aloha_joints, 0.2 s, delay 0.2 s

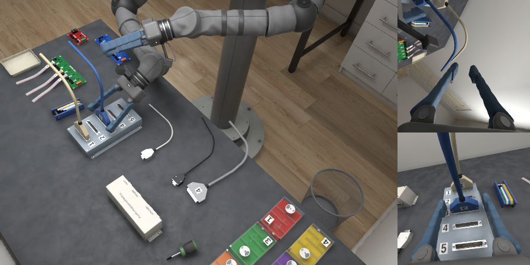R joints 22 42 -36 102 14 -97 -72, 624 -459 62, 66 -61 -44, -68 -74 1, 95. L joints 85 -14 -94 69 36 -21 7, 549 -427 301, 37 -90 -24, 59 3 81, 30. Camera 1351 -134 1073, -58 0 -82, -11 99 8
[1.489, -0.242, -1.633, 1.202, 0.629, -0.359, 0.125, 0.24, 0.391, 0.738, -0.621, 1.776, 0.241, -1.688, -1.250, 0.77]

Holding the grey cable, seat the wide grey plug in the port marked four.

[1.491, -0.141, -1.595, 1.374, 0.629, -0.451, 0.161, 0.24, 0.338, 0.717, -0.584, 1.904, 0.269, -1.824, -1.231, 0.77]
